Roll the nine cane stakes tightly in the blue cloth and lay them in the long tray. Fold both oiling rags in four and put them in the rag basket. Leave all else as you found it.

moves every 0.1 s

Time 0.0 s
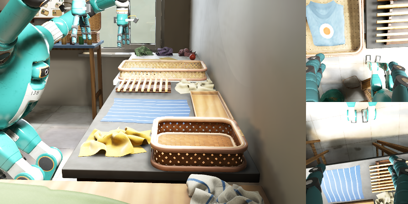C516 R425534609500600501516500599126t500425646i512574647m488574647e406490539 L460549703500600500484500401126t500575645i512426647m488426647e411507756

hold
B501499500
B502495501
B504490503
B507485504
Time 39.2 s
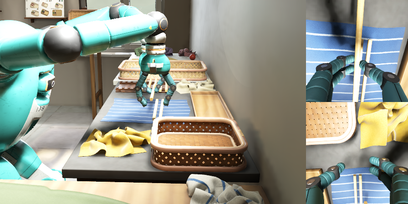C516 R499573513500600500400500505049t500466646i512533647m488533647e443523465 L499580580508600500599492495007t500512645i512488647m488488646e462510646

L512504465
L508507472
L505509478
L503510484
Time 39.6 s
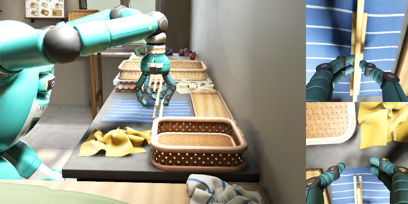C516 R499573513500600500400500505049t500466646i512533647m488533647e443523465 L503583567509600500599491494007t500512645i512488647m488488646e465513632

L502510490
L501508496
L500507499
L500506500
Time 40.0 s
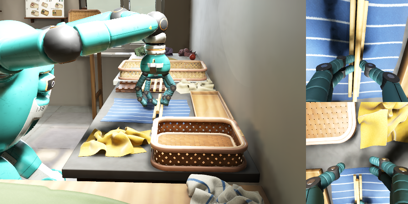C516 R499573513500600500400500505049t500466646i512533647m488533647e443523465 L504586564509600500599491494007t500512645i512488647m488488646e465516630

L500505500
L500503500
hold
hold
Lt500494498i500506498m500505498
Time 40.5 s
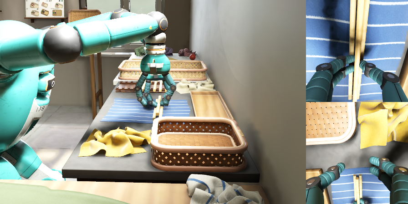C516 R499573513500600500400500505049t500466646i512533647m488533647e443523465 L504588564509600499599491494007t500512645i512488647m488488646e466516630

Lt500498499i500502499m500502499
L500500500t500501500i500499500m500499500
Lt500502500i500498500m500498500
Lt500503500i500497500m500497500
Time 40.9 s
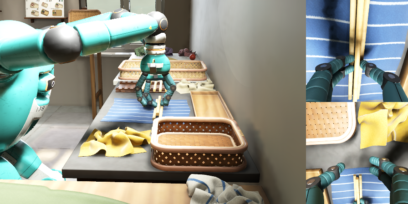C516 R499573513500600500400500505049t500466646i512533647m488533647e443523465 L504588564509600499599491494010t500514646i512487647m488486647e466516630

hold
Li500498500m500499500
hold
hold
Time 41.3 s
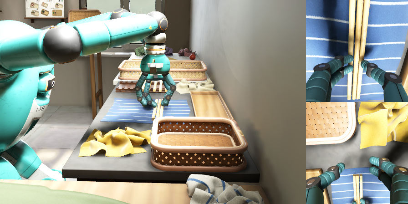C516 R499573513500600500400500505049t500466646i512533647m488533647e443523465 L504588564509600499599491494015t500516646i512484647m488485647e466516630

hold
L500497500
L500494501
L498490505
L496489512
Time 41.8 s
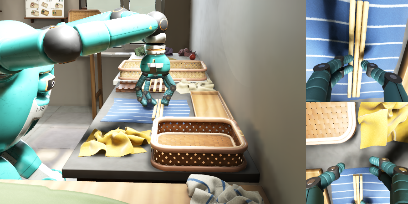C516 R499573512500600500400500505049t500466646i512533647m488533647e443523465 L504585565509600500599491494015t500516646i512484647m488485647e465515631

L493491525
L490494536
L489496542
L488497544
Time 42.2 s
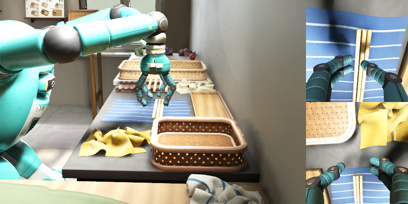C516 R499573513500600500400500505049t500466646i512533647m488533647e443523465 L500582579509600499599491494015t500516646i512484647m488485647e463511646

L487498545e486493541
L487498545e483492540
L488497544e482496539
L488497544
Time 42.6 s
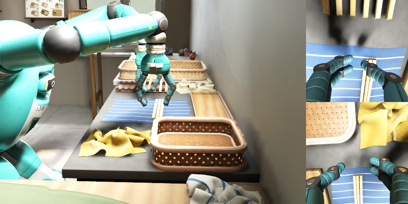C516 R499573513500600500400500505049t500466646i512533647m488533647e442523465 L494581599509600499599491494015t500516646i512484647m488485647e456509665

L488498545
L488497545
L487497545
L487498544
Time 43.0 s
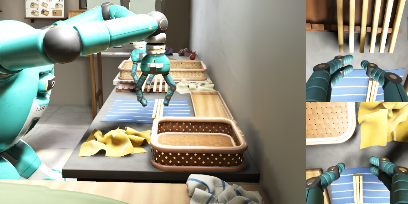C516 R499573513500600500400500505049t500466646i512533647m488533647e442523465 L489580619509600499599491494015t500516646i512484647m488485647e445510682

L488499544
L489500542e470502526
L491503538
L492506535501500500500
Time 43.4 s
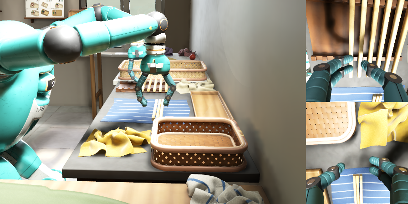C516 R499573513500600500400500505049t500466646i512533647m488533647e443523465 L484580637509600499599491494015t500516646i512484647m488485647e432512694

L493508532
L494509528
L496509520
L498508512
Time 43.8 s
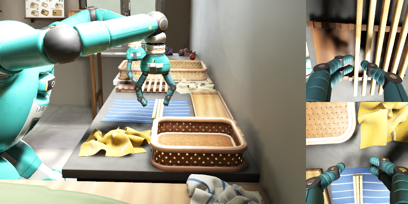C516 R499573513500600500400500505049t500466646i512533647m488533647e443523465 L482584649509600499599491494015t500516646i512484647m488485647e424515701

L499507505
L500507501
L500506500
L500505500
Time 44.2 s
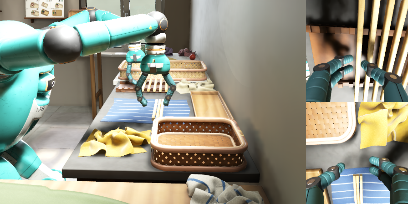C516 R499573513500600500400500505049t500466646i512533647m488533647e443523465 L481587651509600500599491494015t500516646i512484647m488485647e423516701

L500504500
L500503500t500501500
hold
Lt500502500
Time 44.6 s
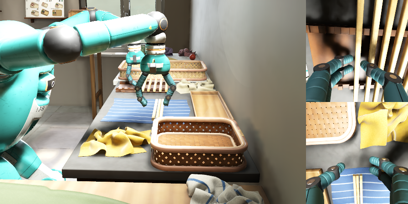C516 R499573513500600500400500505049t500466646i512533647m488533647e443523465 L481588651509600500599491494014t500515645i512484647m488485647e423516701

hold
Lt500503500
Lt500498501i500505500m500504500
Lt500497501i500506500m500505500
Li500506500m500505500
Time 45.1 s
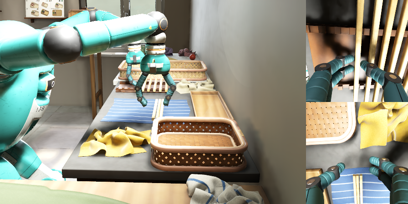C516 R499573513500600500400500505049t500466646i512533647m488533647e443523465 L481588651509600500599491494012t500515645i512486647m488486647e423516701

Lt500501500m500505500
Lt500497498i500503498m500502499
Lt500493497i500505497m500504498
Lt500489496i500507497m500505497
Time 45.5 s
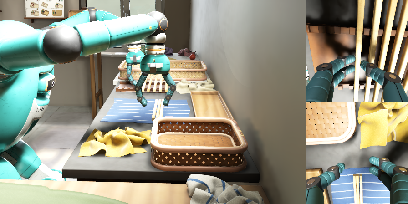C516 R499573513500600500400500505049t500466646i512533647m488533647e443523465 L481588651509600500599491494008t500514645i512489647m488489647e423516701

Lt500490496
Lt500491497
Lt500492497m500506498
hold
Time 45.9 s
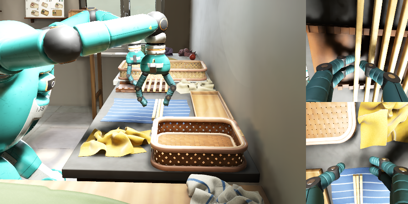C516 R499573513500600500400500505049t500466646i512533647m488533647e443523465 L481588651509600500599491494007t500513645i512488647m488488647e423516701

hold
L500499500
L500497500
L500494499
L500491498
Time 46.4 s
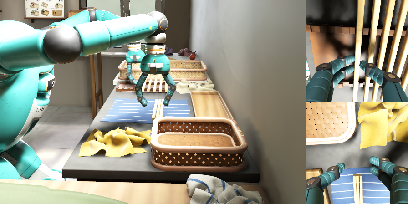C516 R499573513500600500400500505049t500466646i512533647m488533647e443523465 L481586650509600500599491494007t500513645i512488647m488488647e423516701

L502488494
L504486487
L507486476
L510489467e525489481
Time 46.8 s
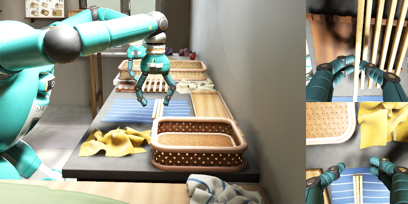C516 R499573513500600500400500505049t500466646i512533647m488533647e443523465 L484581643509600500599491494007t500513645i512488647m488488647e427514698

L513494458
L515498454
L515500453
L515501452
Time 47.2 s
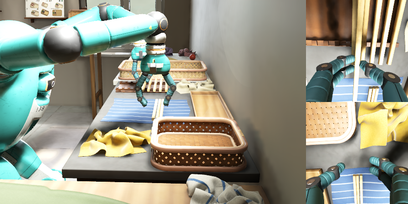C516 R499573513500600500400500505049t500466646i512533647m488533647e443523465 L490580623509600500599491494007t500513645i512488647m488488647e442510685

L515500452499500500500e530494462
L515500453
L515500452
L514501453
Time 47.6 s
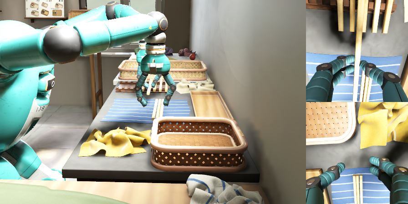C516 R499573513500600500400500505049t500466646i512533647m488533647e443523465 L496580601509600500599491494007t500513645i512488647m488488647e454509668

L515500453
L515500453
L515500453e514502455
L514501455e512503453
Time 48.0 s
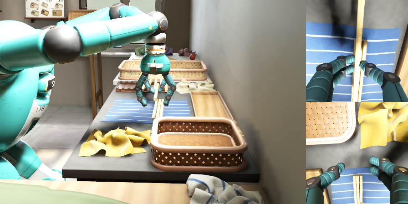C516 R499573513500600500400500505049t500466646i512533647m488533647e443523465 L503580581509600500599491494007t500513645i512488647m488488647e462510648

L512503459
L509506466
L506509474
L504511480
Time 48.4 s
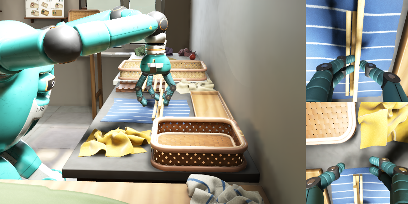C516 R499573513500600500400500505049t500466646i512533647m488533647e443523465 L506583567509600500599491494007t500513645i512488647m488488647e465514632

L502510488
L501508494
L500507498
L500507500
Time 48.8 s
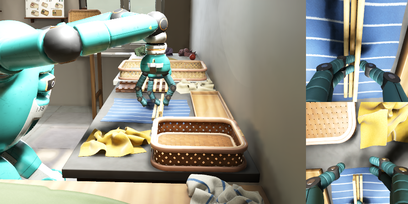C516 R499573513500600500400500505049t500466646i512533647m488533647e443523465 L506586564509600500599491494007t500513645i512488647m488488647e465516628

L500505500
L500503500m500507497
L500502500
hold
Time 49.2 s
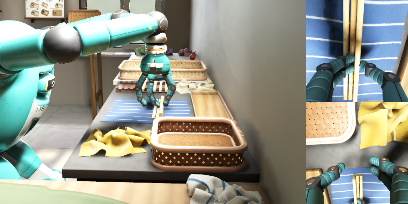C516 R499573513500600500400500505049t500466646i512533647m488533647e443523465 L507588564509600499599491494007t500513645i512488647m488488646e466517628

hold
hold
Lt500496499i500504499m500503499
Lt500499500i500501500m500501500
Lt500501500i500498500m500498500
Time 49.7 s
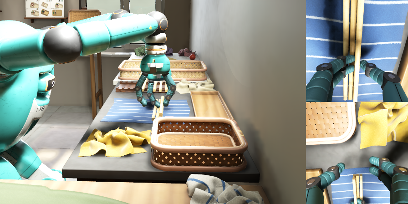C516 R499573513500600500400500505049t500466646i512533647m488533647e443523465 L506588564509600500599491494009t500514646i512488647m488488647e466517628

Lt500503500i500497500m500497500
hold
hold
Li500498500
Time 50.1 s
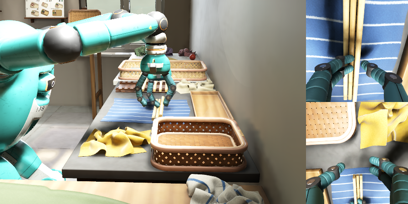C516 R499573513500600500400500505049t500466646i512533647m488533647e443523465 L507588564509600500599491494014t500516646i512486647m488485647e466517628

hold
Lt500499500
hold
Li500499500
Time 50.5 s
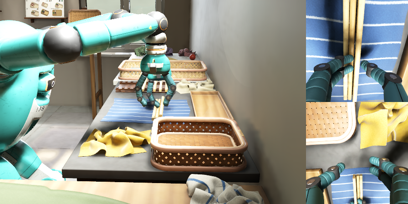C516 R499573513500600500400500505049t500466646i512533647m488533647e443523465 L507588564509600500599491494014t500516646i512485647m488485647e466517628

hold
hold
L500499500
L500497500
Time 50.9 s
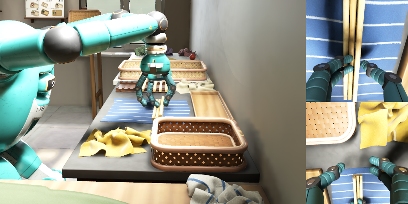C516 R499573513500600500400500505049t500466646i512533647m488533647e443523465 L506588564509600500599491494014t500516646i512484647m488485647e466517628

L500493501t500501500i500499500
L499490507m500499500
L496489515
L493491528i500501500
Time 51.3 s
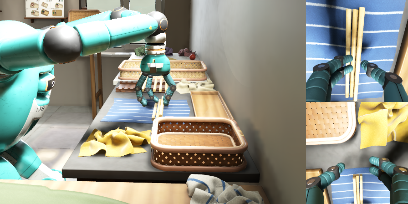C516 R499573512500600500400500505049t500466646i512533647m488533647e443523465 L505583569509600500599491494015t500516646i512484647m488485647e465515632

L491494540i500501500
L489496547
L489497549e487491546
L489497548e485493543
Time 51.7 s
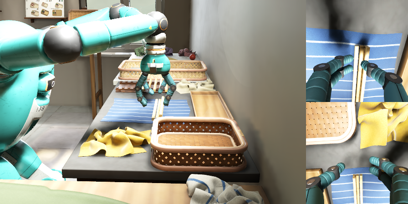C516 R499573513500600500400500505049t500466646i512533647m488533647e443523465 L501582589509600499599491494015t500516646i512484647m488484647e461511652

L489497548e482494543
L489498549
L488497549
L488498548
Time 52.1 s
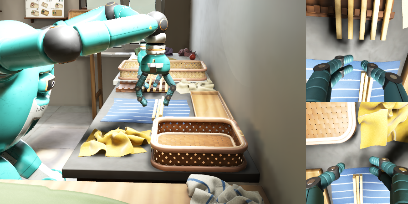C516 R499573513500600500400500505049t500466646i512533647m488533647e442523465 L496581611509600499599491494015t500516646i512484647m488484647e453509671

L489497548
L489497548
L489498547
L490501544
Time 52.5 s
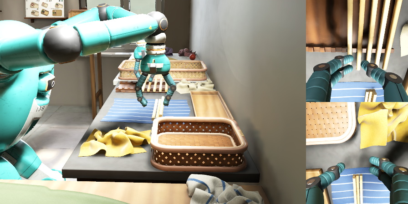C516 R499573513500600500400500505049t500466646i512533647m488533647e443523465 L492580629509600499599491494015t500516646i512484647m488484647e440511687

L492505540e475503522
L493508537
L494509532501500500500
L496510525
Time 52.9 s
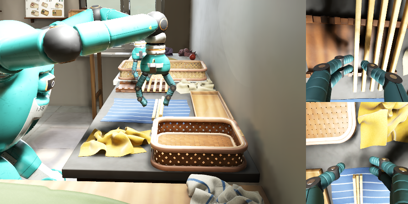C516 R499573513500600500400500505049t500466646i512533647m488533647e442523465 L488583647509600499599491494015t500516646i512484647m488484647e430513696

L498509517
L499508509
L500507503
L500506500
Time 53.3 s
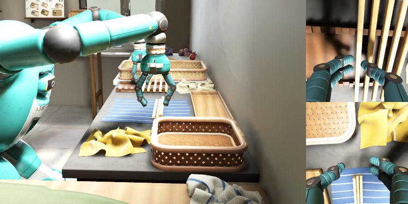C516 R499573513500600500400500505049t500466646i512533647m488533647e442523465 L488587650509600500599491494015t500516646i512484647m488484647e428515699

L500506499
L500505499
L500503500t500501500
hold
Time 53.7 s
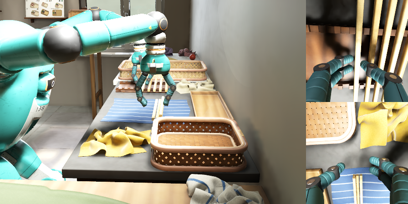C516 R499573513500600500400500505049t500466646i512533647m488533647e443523465 L488588650509600500599491494014t500515645i512484647m488484647e428515698

hold
Lt500502501
Lt500503501
Lt500498501i500505500m500504500
Lt500496501i500506500m500505500
Lt500495500i500506500m500505500
Lt500500499i500501500m500505500
